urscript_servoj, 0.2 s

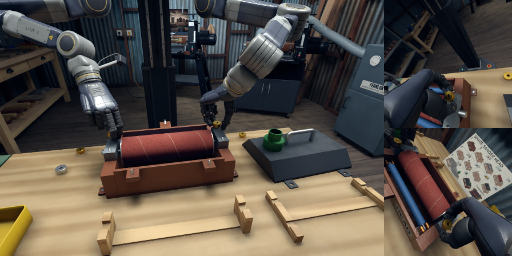R joints 62 79 -114 118 42 -47 47, 421 -154 118, -1 -1 -100, 89 46 -1, 27, tips 15 26 124, 23 68 126, 6 67 125, -10 43 56, -22 41 51. L joints 35 78 -98 72 115 -91 -111, 427 147 118, 0 1 -100, 83 55 0, 26, tips 16 -26 124, 24 -67 126, 7 -68 125, -10 -43 56, -22 -42 51. Torso joints 676. Base. Camera 936 -27 397, -86 16 -48, 19 98 0
servoj([1.0893, 1.3873, -1.9856, 2.0638, 0.7330, -0.8127, 0.8209]) # right
rq_move(184) # right
set_thumb([0.015, 0.026, 0.124]) # right
set_index([0.023, 0.068, 0.126]) # right
set_middle([0.006, 0.067, 0.125]) # right
set_ring([-0.010, 0.043, 0.056]) # right
set_little([-0.022, 0.041, 0.051]) # right
servoj([0.6096, 1.3540, -1.7186, 1.2483, 2.0132, -1.5947, -1.9416]) # left
rq_move(185) # left
set_thumb([0.016, -0.026, 0.124]) # left
set_index([0.024, -0.067, 0.126]) # left
set_middle([0.007, -0.068, 0.125]) # left
set_ring([-0.010, -0.043, 0.056]) # left
set_little([-0.022, -0.042, 0.051]) # left
set_torso([0.676])
set_base([0.000, 0.000, 0.0000])

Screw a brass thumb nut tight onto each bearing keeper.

servoj([1.0654, 1.5308, -2.0572, 2.0003, 0.9741, -0.5576, 0.5362]) # right
rq_move(183) # right
set_index([0.023, 0.068, 0.125]) # right
set_ring([-0.010, 0.042, 0.058]) # right
set_little([-0.021, 0.041, 0.051]) # right
servoj([0.6978, 1.3315, -1.7065, 1.3180, 2.0094, -1.4876, -1.7745]) # left
rq_move(181) # left
set_thumb([0.016, -0.027, 0.124]) # left
set_index([0.024, -0.069, 0.126]) # left
set_ring([-0.010, -0.042, 0.058]) # left
set_little([-0.022, -0.041, 0.053]) # left
set_torso([0.677])
set_base([0.000, 0.000, -0.0003])
